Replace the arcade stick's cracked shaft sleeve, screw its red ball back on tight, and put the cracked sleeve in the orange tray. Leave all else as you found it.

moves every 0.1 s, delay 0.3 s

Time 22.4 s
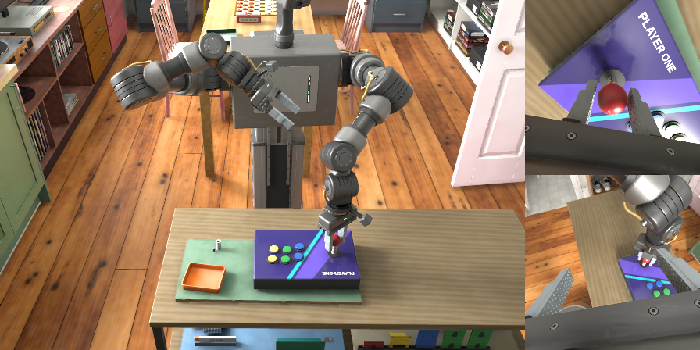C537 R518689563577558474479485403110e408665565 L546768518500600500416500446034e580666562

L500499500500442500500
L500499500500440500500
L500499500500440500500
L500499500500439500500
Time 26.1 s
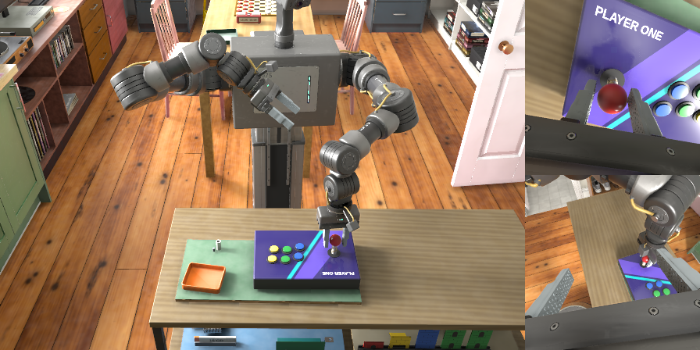C537 R518689563577558474479485403110e408665565 L546767518500600500400500498043e587680559

L500501501500559500500
L500500501500558500500e491485502
L500500501500557500500
L500499500500557500500e495491502
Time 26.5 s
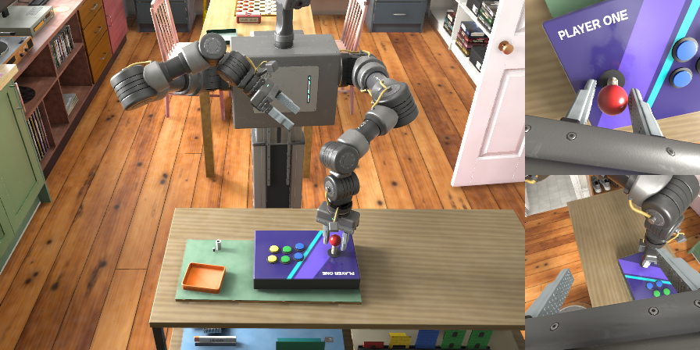C537 R518689563577558474479485403110e408665565 L546768518500600500425500566043e585675560

L500499500500558500500e498499500
L500500500500558500500
L501500500500557500500e500499500
L500500501500557500500e501501500
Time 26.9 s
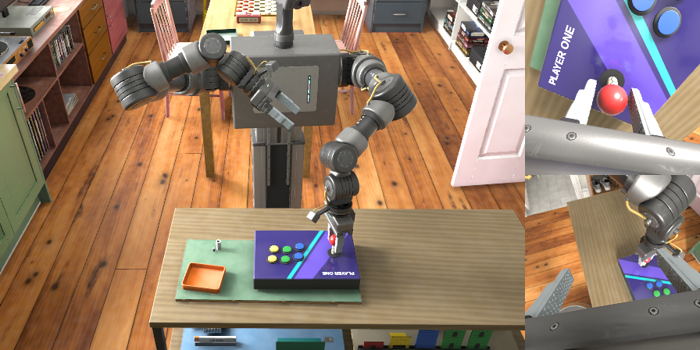C537 R518689563577558474479485403110e408665565 L546768518500600500485500599043e583671561

L500500500499558500500e502501500
L500500500499558500500e501500500
L500499500500557500500e500500500
L500500500500557500500e500500500
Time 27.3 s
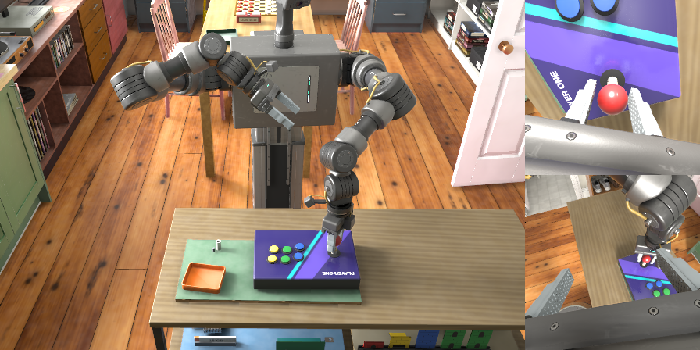C537 R518689563577558474479485403110e408665565 L546768518500600500561500579043e583671561

L500500500500557500500e500500500
L500500500500558500500e500500500
L500500500500558500500e500500500
L500500501500558500500e500500500
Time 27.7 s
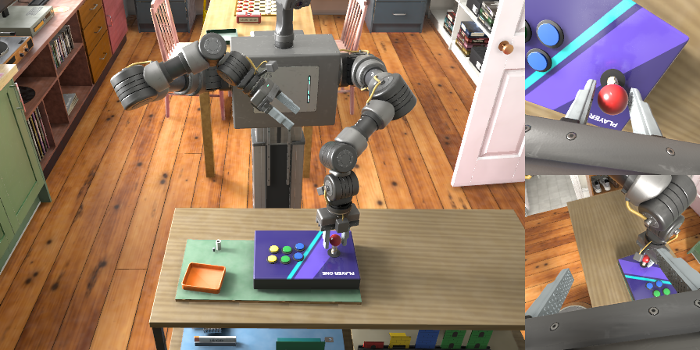C537 R518689563577558474479485403110e408665565 L546768518500600500599500512043e583671561

L500499501500557500500e500499500
L500499500500557500500e500500500
L500500500500558500500e500500500
L500500500500557500500e501501500
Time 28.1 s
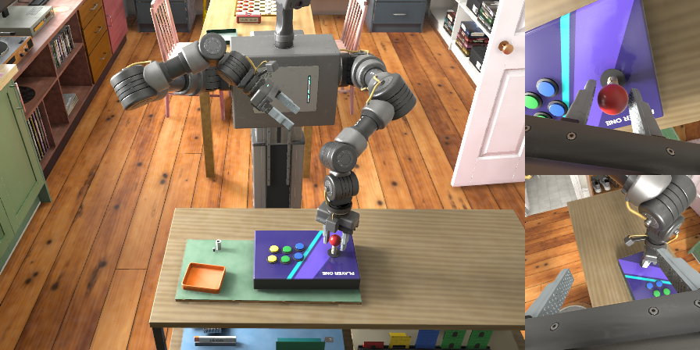C537 R518689563577558474479485403110e408665565 L546768518500600500578500437043e583671561

L500500500500557500500
L501500500500557500500e500500500
L500500500500558500500
L500500500500554500460
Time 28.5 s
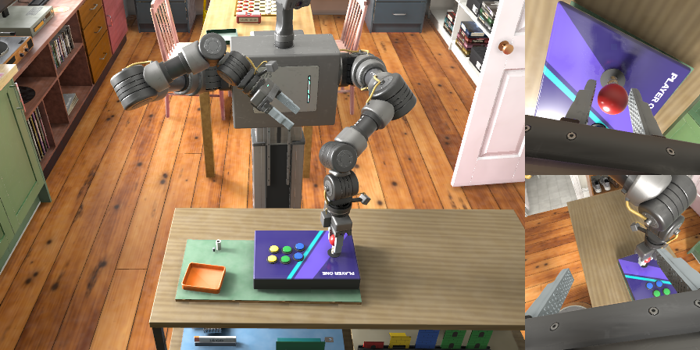C537 R518689563577558474479485403110e408665565 L546768518500600500500500400043e583671561

L500499500500533500460
L500499500500508500460
L500499500500477500500
L500499500500454500500
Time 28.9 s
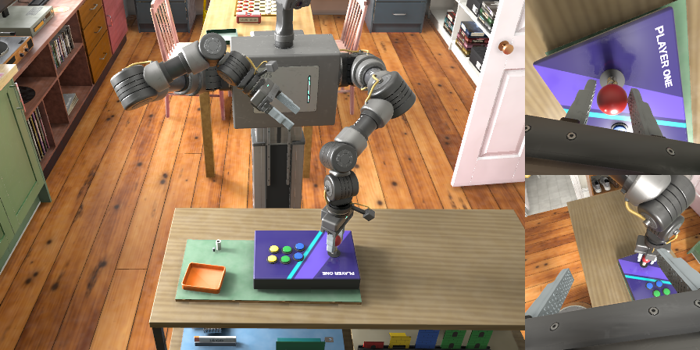C537 R518689563577558474479485403110e408665565 L546768518500600500431500427034e582669561

L500499500500442500500
L500499500500440500500
L500499500500439500500
L500498500500440500500
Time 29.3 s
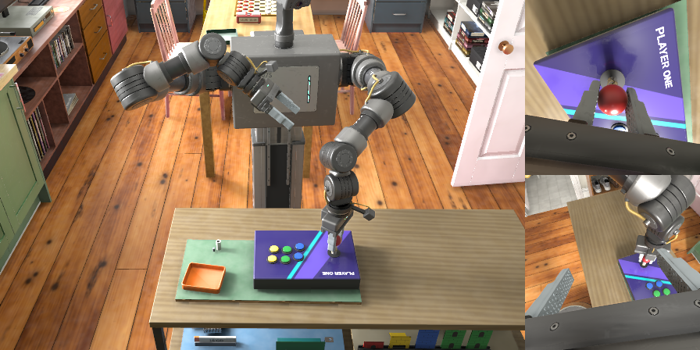C537 R518689563577558474479485403110e408665565 L546768518500600500453500412033e583670561

L500498500500440500500
L500498500500440500500
L500498500500440500500e502502500
L500498500500440500500e500495501
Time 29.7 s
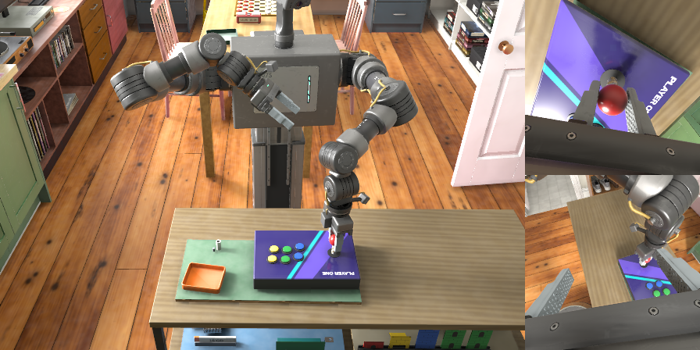C537 R518689563577558474479485403110e408665565 L546768518500600500533500406033e585676560

L500498500500441500500
L500498500500440500500e500500500
L500498500500440500500e498497500
L500498500500440500500
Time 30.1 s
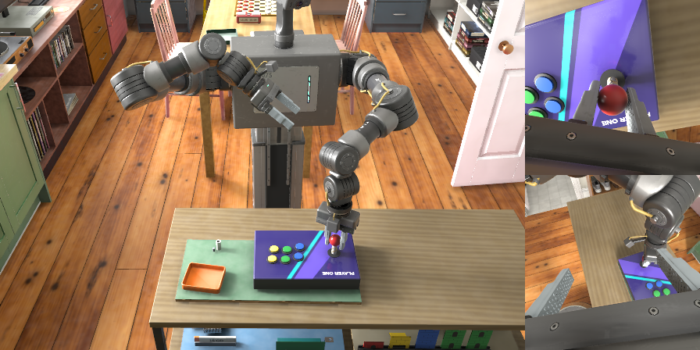C537 R518689563577558474479485403110e408665565 L546768518500600500592500461033e586678559

L500498500500440500500e500499500
L500497500500439500500e499498500
L500497500500440500500e498497500
L500497500500440500500e498497500
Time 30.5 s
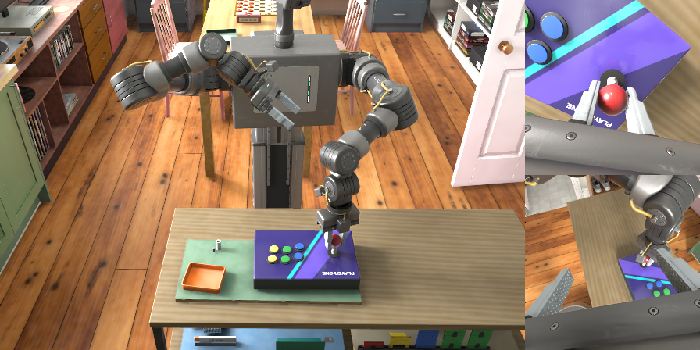C537 R518689563577558474479485403110e408665565 L546768518500600500586500551033e587679559

L500497500500440500500e498498500
L500497500500440500500e499499500
L500497500500439500500e499499500
L500497500500440500500e499499500
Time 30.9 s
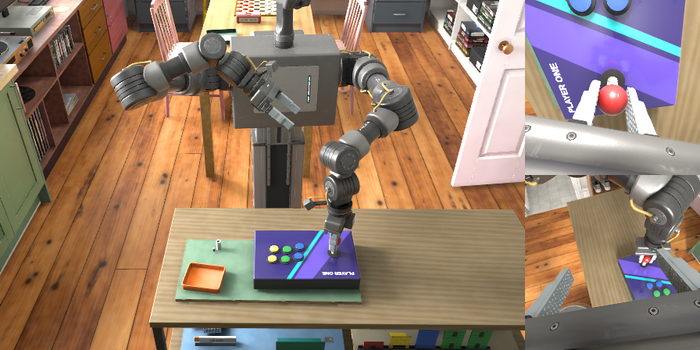C537 R518689563577558474479485403110e408665565 L546768518500600500530500595033e587679559

L500497500500440500500e498497500
L500497500500440500500e497496500
L500497500500440500500e499498500
L500497500500444500500
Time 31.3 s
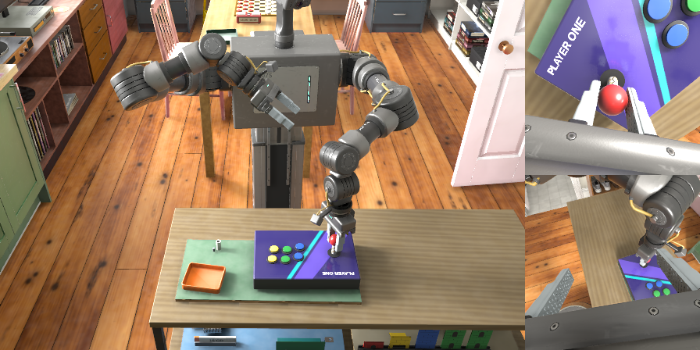C537 R518689563577558474479485403110e408665565 L546768518500600500449500586033e587679559

L500497500500463500500
L500497500500484500500
hold
hold
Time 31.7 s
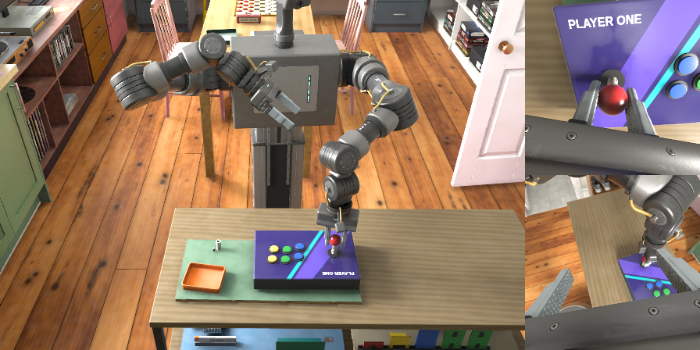C537 R518689563577558474479485403110e408665565 L546768518500600500403500522033e587679559

L500497500500505500510
L500497500500512500500
L500498500500530500500
L500501502501547500500e497489502
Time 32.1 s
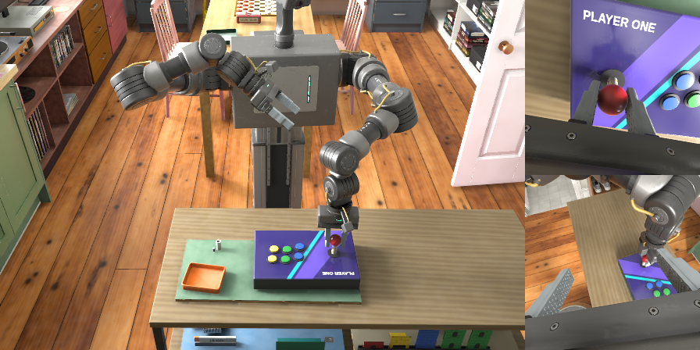C537 R518689563577558474479485403110e408665565 L546768518500600500400500508033e587680559

L500502501500557500500
L500501501500559500500
L499500501500560500500e493486502
L500500500500560500500
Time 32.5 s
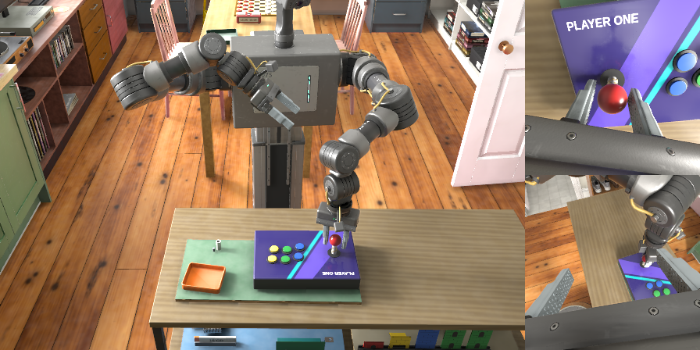C537 R518689563577558474479485403110e408665565 L546767518500600500415500552043e586676560

L500500500500560500500
L500500501500559500500e497495501
L500500500500560500500e499497501
L501500500500560500500e500500500
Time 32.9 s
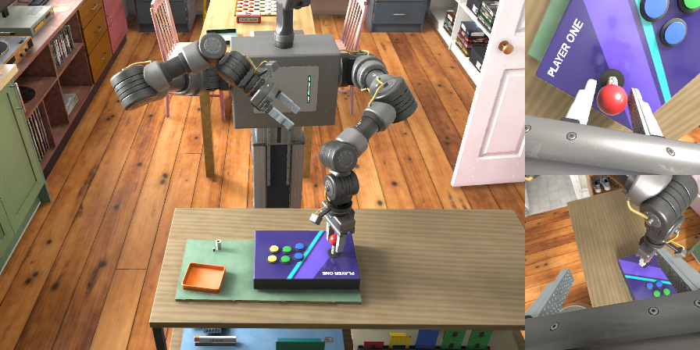C537 R518689563577558474479485403110e408665565 L546768518500600500471500596043e584672560

L500500500500559500500e500500500
L500500500500560500500e500500500
L500500500500560500500e501501500
L500499500500560500500e501501500
